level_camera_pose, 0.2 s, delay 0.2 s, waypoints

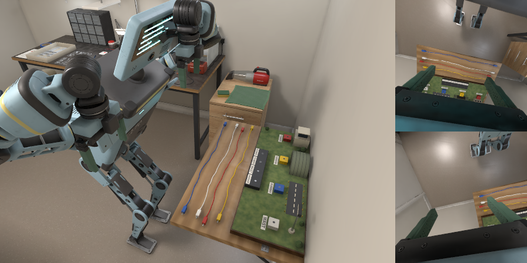R -234 429 463, 1 100 1, 37 -1 93, 110. L -32 391 796, 0 100 0, 37 0 93, 109. Base. Camera 792, -1 62 78, 100 2 0
R441607366501600501537499593110 L492598449500600500537500593109 B500500500

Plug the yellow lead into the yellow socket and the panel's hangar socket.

R449620371525592529546463581092 L499600454500600500537500593092
